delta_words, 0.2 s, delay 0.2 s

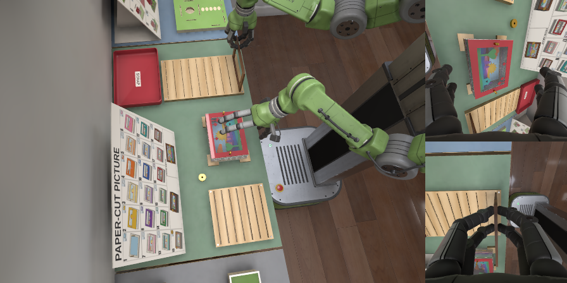R 132 806 689, 0 100 0, 99 0 14, 0, tips 19 -8 145, 18 7 146, -18 7 146, -18 -8 145. L 134 810 340, -52 85 -8, -84 -53 -12, 126, tips 18 83 141, 18 -83 141, -18 -83 141, -18 83 142. Base. Camera 941, 4 94 34, 100 -5 0

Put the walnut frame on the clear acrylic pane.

R left 2 up 18 near 4 tipaway 0t500529481i500459468m500460469r500541469 L right 17 up 17 away 8 tipnear 2 tipleft 17t500501500i500500500m500500500 B500500500
